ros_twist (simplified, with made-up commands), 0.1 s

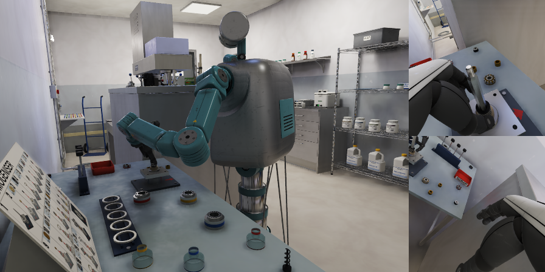R 332 -228 348, 0 0 -100, 70 71 0, 96, tips 15 -12 123, 21 106 124, 4 106 125. L 299 320 107, -23 -39 -89, -86 50 0, 22, tips 15 -20 124, 16 -73 125, 6 -43 74. Base. Camera -483 1093 393, 55 -82 -18, -83 -55 -3

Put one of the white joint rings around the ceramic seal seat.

right_twist: {linear: {x: 0.000, y: 0.000, z: 0.000}, angular: {x: 0.00, y: 0.00, z: 0.00}}
right_gripper: {position: 0.096}
right_thumb: {thumb_x: 0.000, thumb_y: 0.000, thumb_z: 0.000}
right_index: {index_x: 0.000, index_y: 0.000, index_z: 0.000}
right_middle: {middle_x: 0.000, middle_y: 0.000, middle_z: 0.000}
left_twist: {linear: {x: -0.001, y: -0.001, z: 0.228}, angular: {x: 0.00, y: 0.00, z: 0.00}}
left_gripper: {position: 0.023}
left_thumb: {thumb_x: 0.000, thumb_y: 0.000, thumb_z: 0.000}
left_index: {index_x: 0.000, index_y: 0.000, index_z: 0.000}
left_middle: {middle_x: 0.000, middle_y: 0.000, middle_z: 0.000}
cmd_vel: {linear: {x: 0.000, y: 0.000}, angular: {z: 0.00}}
